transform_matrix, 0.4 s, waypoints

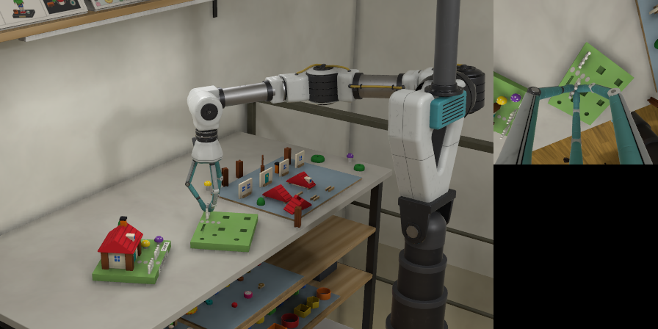R 555 222 79, -1 0 -100, -80 -60 1, 2, tips 0 -9 199, 6 4 198, -4 4 199. Base. Camera -842 1636 1001, 62 -69 -37, -75 -66 0
matrix: 0.601 -0.799 -0.013 0.555 -0.799 -0.602 -0.003 0.222 -0.006 0.012 -1.000 0.079; gripper: 0.002; thumb: 0.000 -0.009 0.199; index: 0.006 0.004 0.198; middle: -0.004 0.004 0.199
base: 0.000 0.000 0.000

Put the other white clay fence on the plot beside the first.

matrix: 0.556 -0.831 -0.007 0.560 -0.831 -0.556 0.003 0.240 -0.006 0.005 -1.000 0.054; gripper: 0.000; thumb: 0.000 0.000 0.196; index: -0.001 -0.001 0.195; middle: 0.003 -0.004 0.195
